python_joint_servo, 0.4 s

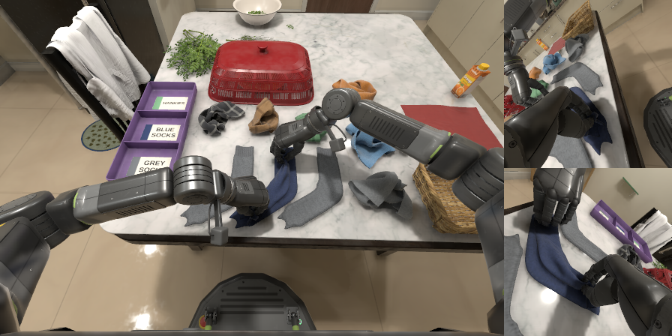R joints 68 37 -75 85 97 -61 -50, 493 -99 24, -1 -1 -100, 3 100 -1, 0, tips 16 44 122, 23 58 126, 5 57 124, -12 52 122, -27 54 109. L joints 51 35 -72 125 49 -65 10, 323 -1 25, 0 0 -100, -31 95 0, 0, tips 14 -43 123, 17 -58 125, 4 -54 125, -12 -50 122, -27 -52 109. Torso joints 245. Base. Head 0 52. Camera 108 0 560, 55 0 -84, 0 -100 0
right.servo_j([1.195, 0.650, -1.312, 1.487, 1.693, -1.063, -0.877])
right.gripper.move(0.000)
right.move_thumb(0.016, 0.044, 0.122)
right.move_index(0.023, 0.058, 0.126)
right.move_middle(0.005, 0.057, 0.124)
right.move_ring(-0.012, 0.052, 0.122)
right.move_little(-0.027, 0.054, 0.109)
left.servo_j([0.889, 0.612, -1.265, 2.186, 0.856, -1.129, 0.177])
left.gripper.move(0.000)
left.move_thumb(0.014, -0.043, 0.123)
left.move_index(0.017, -0.058, 0.125)
left.move_middle(0.004, -0.054, 0.125)
left.move_ring(-0.012, -0.050, 0.122)
left.move_little(-0.027, -0.052, 0.109)
torso.move(0.245)
base.move(0.000, 0.000, 0.000)
head.move(0.001, 0.906)

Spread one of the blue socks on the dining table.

right.servo_j([1.188, 0.644, -1.313, 1.482, 1.689, -1.057, -0.880])
right.move_thumb(0.018, 0.068, 0.109)
right.move_index(0.020, 0.040, 0.118)
right.move_middle(0.005, 0.050, 0.121)
left.servo_j([0.882, 0.617, -1.268, 2.181, 0.851, -1.118, 0.170])
left.move_thumb(0.019, -0.069, 0.109)
left.move_index(0.020, -0.039, 0.118)
left.move_middle(0.004, -0.047, 0.121)
left.move_little(-0.027, -0.053, 0.109)
head.move(-0.001, 0.904)
